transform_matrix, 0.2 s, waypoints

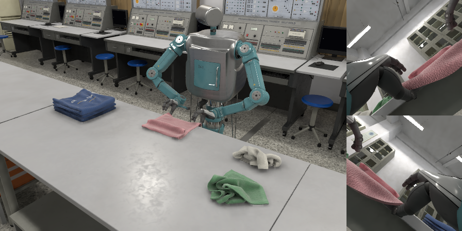R 451 -99 820, 87 13 -47, 46 7 88, 66, tips 15 6 125, 21 87 126, 4 87 125. L 459 121 814, 87 -11 -47, -47 6 -88, 66, tips 15 -6 125, 21 -87 126, 4 -87 125. Base. Camera 1808 939 1598, -73 -53 -42, -59 81 0
right matrix: -0.150 0.462 0.874 0.451 0.989 0.067 0.135 -0.099 0.004 0.884 -0.467 0.820; gripper: 0.066; thumb: 0.015 0.006 0.125; index: 0.021 0.087 0.126; middle: 0.004 0.087 0.125
left matrix: -0.128 -0.468 0.874 0.459 -0.992 0.058 -0.114 0.121 0.003 -0.882 -0.472 0.814; gripper: 0.066; thumb: 0.015 -0.006 0.125; index: 0.021 -0.087 0.126; middle: 0.004 -0.087 0.125
base: 0.000 0.000 0.000

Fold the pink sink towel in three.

right matrix: -0.150 0.462 0.874 0.449 0.989 0.066 0.135 -0.098 0.004 0.884 -0.467 0.824; thumb: 0.015 0.006 0.124; index: 0.021 0.088 0.126; middle: 0.004 0.088 0.125
left matrix: -0.128 -0.467 0.875 0.457 -0.992 0.058 -0.114 0.121 0.003 -0.882 -0.471 0.819; thumb: 0.015 -0.006 0.124; index: 0.021 -0.087 0.125
